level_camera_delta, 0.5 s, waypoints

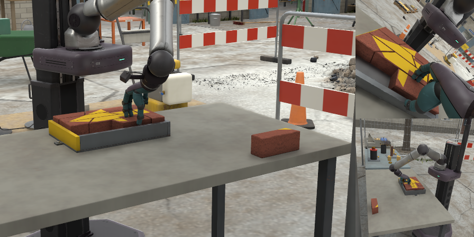R -138 465 1800, -8 99 13, -53 -15 83, 53, tips 15 13 125, 23 81 126, 6 81 126, -10 40 66, -22 39 59. Base. Camera 1340, 0 25 97, 100 0 0

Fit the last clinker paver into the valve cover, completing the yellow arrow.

R500462500499509500504t500497500i500502500m501502500r500500500l500500500 B500500500
